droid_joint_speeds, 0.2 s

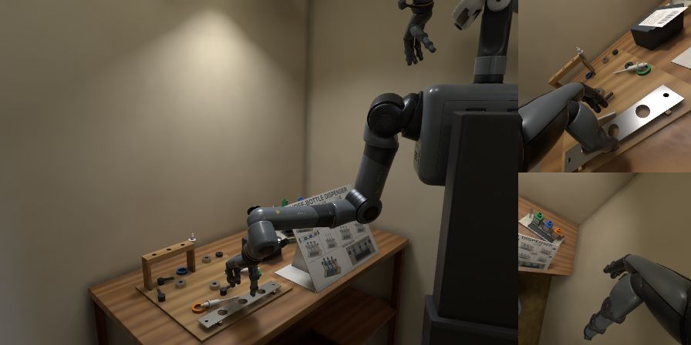R joints 143 30 -80 62 -69 105 -149, 387 116 761, -7 -39 -92, 89 39 -23, 96, tips 17 -13 122, 29 106 123, 6 107 125, -18 107 121. L joints 15 6 130 99 20 -80 -68, -42 602 72, 2 0 -100, -49 -87 -1, 61, tips 16 -8 123, 27 -86 125, 6 -86 125, -13 -40 66. Torso joints 861. Base. Camera -967 267 653, 93 29 -23, 29 -96 -1

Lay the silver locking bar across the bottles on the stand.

[0.00, 0.01, 0.00, 0.01, 0.00, 0.00, 0.00, 0.00, 0.000, 0.000, 0.000, 0.000, 0.000, 0.000, 0.000, 0.000, 0.000, 0.000, 0.000, 0.000, -0.09, -0.01, 0.03, -0.19, 0.10, 0.12, -0.08, 0.36, 0.000, 0.000, 0.000, 0.000, 0.000, 0.000, 0.000, 0.000, 0.000, 0.000, 0.000, 0.000, 0.000, 0.000, 0.000, 0.00]
